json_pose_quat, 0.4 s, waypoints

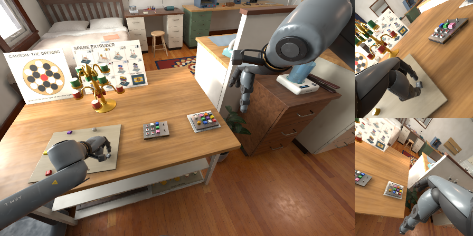R 493 -154 1142, 0 0 -100, 100 0 0, 96, tips 17 -13 122, 29 106 123, 6 107 125, -18 107 121. L 442 344 832, 4 0 -100, -99 -12 -4, 9, tips 17 -29 124, 25 -65 125, 6 -44 75, -13 -40 66. Camera 130 5 1405, 69 5 -72, 7 -100 0
{"right": {"position": [0.493, -0.154, 1.142], "rotation": [0.000, -0.707, -0.707, 0.000], "gripper": 0.096, "thumb": [0.017, -0.013, 0.122], "index": [0.029, 0.106, 0.123], "middle": [0.006, 0.107, 0.125], "ring": [-0.018, 0.107, 0.121]}, "left": {"position": [0.442, 0.344, 0.832], "rotation": [0.013, -0.748, 0.663, -0.012], "gripper": 0.009, "thumb": [0.017, -0.029, 0.124], "index": [0.025, -0.065, 0.125], "middle": [0.006, -0.044, 0.075], "ring": [-0.013, -0.040, 0.066]}}

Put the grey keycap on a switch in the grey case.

{"left": {"position": [0.442, 0.345, 0.825], "rotation": [0.013, -0.749, 0.663, -0.012], "middle": [0.006, -0.044, 0.074]}}
